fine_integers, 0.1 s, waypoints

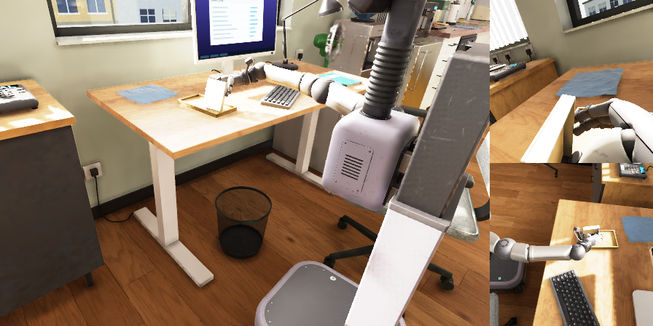R 692 -147 816, -8 90 -43, 100 7 -3, 77, tips 7 -9 101, 18 82 105, 2 78 107, -11 102 97. Camera -132 706 1190, 53 -68 -50, -77 -64 6
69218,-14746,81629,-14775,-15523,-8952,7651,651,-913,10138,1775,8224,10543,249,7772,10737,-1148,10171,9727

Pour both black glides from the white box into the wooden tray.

69313,-15230,81408,-14266,-14834,-9411,6171,636,-20,10262,1720,7419,10678,287,7066,10724,-1156,10188,9719
